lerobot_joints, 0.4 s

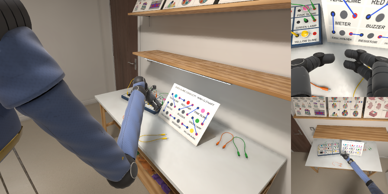R joints 5 23 16 104 -4 -90 140, 716 -677 150, 32 -45 -84, -86 -51 -6, 21, tips 0 -23 159, 15 21 160, -15 21 160. Torso joints 892. Base. Camera -264 -523 691, 90 -8 -42, -8 -100 1
{"j1.pos": 5.2, "j2.pos": 23.5, "j3.pos": 16.2, "j4.pos": 104.5, "j5.pos": -4.0, "j6.pos": -89.9, "j7.pos": 140.0, "grip.pos": 14, "thumb_x.pos": 0.0, "thumb_y.pos": -22.6, "thumb_z.pos": 158.6, "index_x.pos": 15.2, "index_y.pos": 21.1, "index_z.pos": 159.9, "middle_x.pos": -15.2, "middle_y.pos": 21.0, "middle_z.pos": 160.1, "t1.pos": 892.1, "forward.pos": 0.0, "left.pos": 0.0, "turn_left.pos": 0.0}

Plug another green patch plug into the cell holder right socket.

{"j1.pos": 5.3, "j2.pos": 23.6, "j3.pos": 15.8, "j4.pos": 104.3, "j5.pos": -3.9, "j6.pos": -90.0, "j7.pos": 140.2, "grip.pos": 14, "thumb_x.pos": 0.0, "thumb_y.pos": -22.9, "thumb_z.pos": 158.9, "index_x.pos": 15.2, "index_y.pos": 20.9, "index_z.pos": 160.2, "middle_x.pos": -15.2, "middle_y.pos": 21.0, "middle_z.pos": 160.5, "t1.pos": 892.1, "forward.pos": -77.6, "left.pos": -45.4, "turn_left.pos": 0.0}
